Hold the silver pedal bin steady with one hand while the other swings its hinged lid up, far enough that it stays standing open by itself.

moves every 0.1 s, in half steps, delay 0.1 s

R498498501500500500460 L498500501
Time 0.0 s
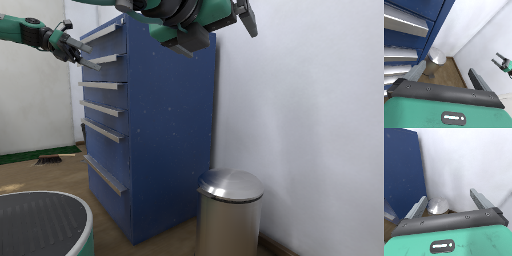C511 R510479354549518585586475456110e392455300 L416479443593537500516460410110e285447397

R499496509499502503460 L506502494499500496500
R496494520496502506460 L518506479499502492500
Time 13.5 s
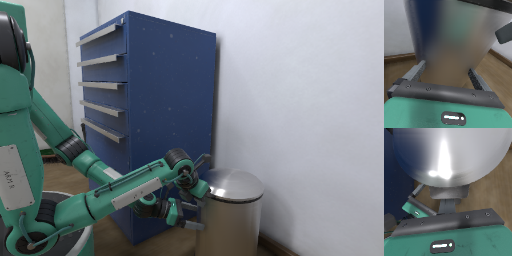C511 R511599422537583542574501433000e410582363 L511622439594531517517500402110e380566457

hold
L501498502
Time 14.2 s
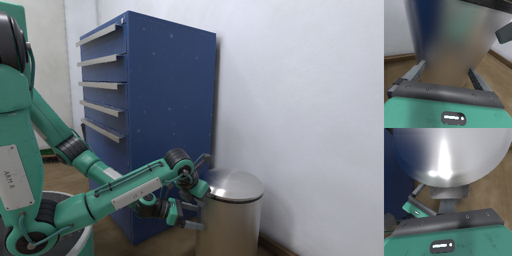C511 R511599422537583542574501433000e410582364 L511622439594531516517500401110e380566457

R501458502
R503446501
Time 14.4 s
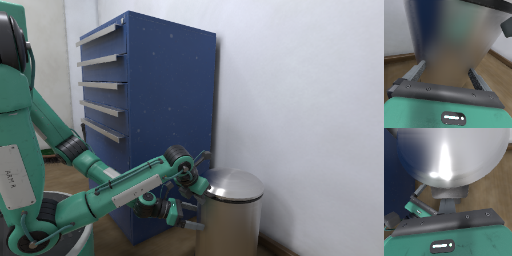C511 R510596422537583542574501433000e410582364 L511622439594531516517500401110e380566457

R506432504501500497500e529496515
R510420509e539492520
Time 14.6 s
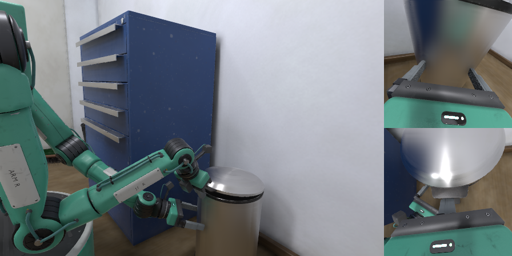C511 R511590422537583542574501433000e412581366 L511622439594531516517500401110e380566457

R515410514e551488531
R522406520e558482545
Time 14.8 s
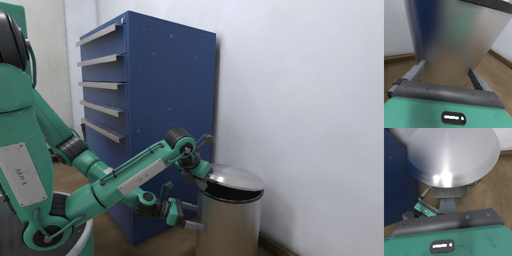C511 R512581423537583542574500433000e416581368 L511622439594531516517500401110e380566457

R528406524501500497500e551472573
R531408529e552466577
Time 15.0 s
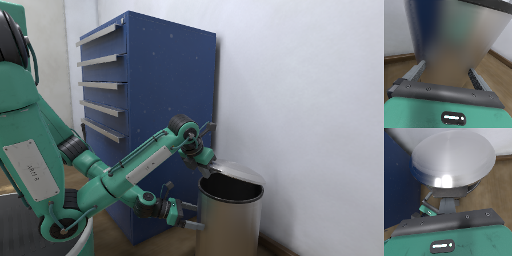C511 R515571426538583542574500433000e422579372 L511622439594531516517500401110e380566457

R537412534502500499500e564464562
R542416536503500497500e572462547
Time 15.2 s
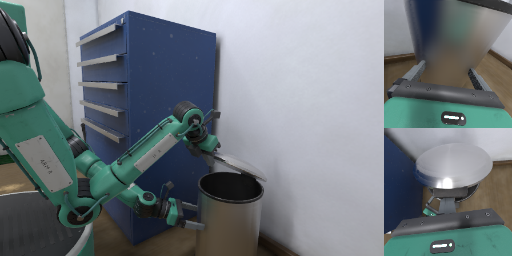C511 R518562429538582543574500433000e427575381 L511622439594531516517500401110e380566457

R545422539
R549426542503500497500
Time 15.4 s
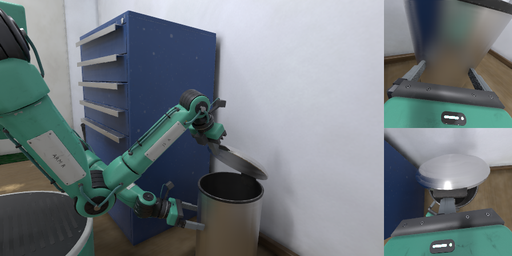C511 R524552434539581544574500433000e438569388 L511622439594531516517500401110e380566457

R555430549503500497500
R558438550503500497500e563450535
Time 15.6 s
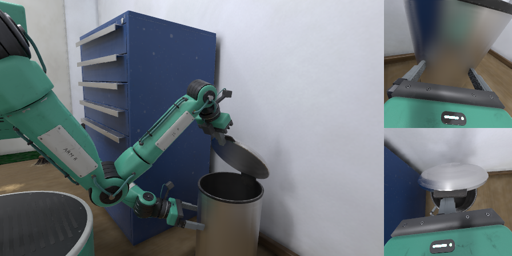C511 R529546438540580545574500433000e441566391 L511622439594531516517500401110e380566457

R561444553505500496500e549446544
R563450554505500496500e536440555
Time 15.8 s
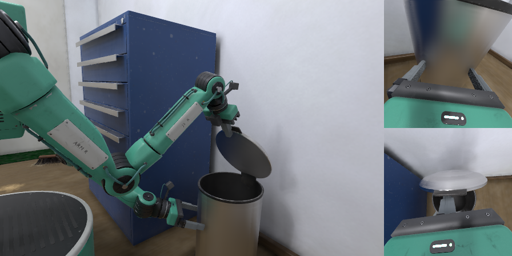C511 R537539445540579546574501433000e451558398 L511622439594531516517500401110e380566457

R567456559504500494500
R567466559504500494500
